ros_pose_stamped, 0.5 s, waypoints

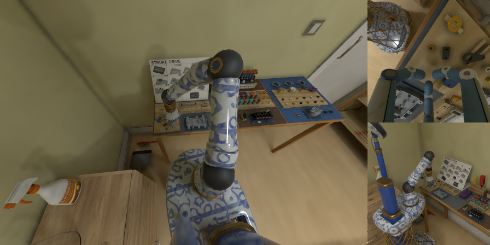R 458 95 28, 0 -1 -100, 100 -4 0, 17, tips 0 -16 133, 14 8 132, -14 8 133. Base. Head -14 57. Camera 8 134 728, 52 -13 -84, -25 -97 0
pose: {position: {x: 0.4577, y: 0.0955, z: 0.0280}, orientation: {x: 0.722, y: 0.692, z: -0.001, w: 0.004}}
gripper: {position: 0.0166}
thumb: {thumb_x: 0.0000, thumb_y: -0.0163, thumb_z: 0.1326}
index: {index_x: 0.0142, index_y: 0.0079, index_z: 0.1323}
middle: {middle_x: -0.0143, middle_y: 0.0081, middle_z: 0.1328}
base: {forward: 0.0000, left: 0.0000, turn_left: 0.000}
head: {pan: -0.251, tilt: 1.001}

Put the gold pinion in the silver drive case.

pose: {position: {x: 0.4380, y: 0.1409, z: 0.0221}, orientation: {x: 0.707, y: 0.707, z: 0.003, w: 0.002}}
gripper: {position: 0.0168}
thumb: {thumb_x: 0.0000, thumb_y: -0.0166, thumb_z: 0.1322}
index: {index_x: 0.0147, index_y: 0.0080, index_z: 0.1325}
middle: {middle_x: -0.0145, middle_y: 0.0081, middle_z: 0.1329}
head: {pan: -0.253, tilt: 1.000}
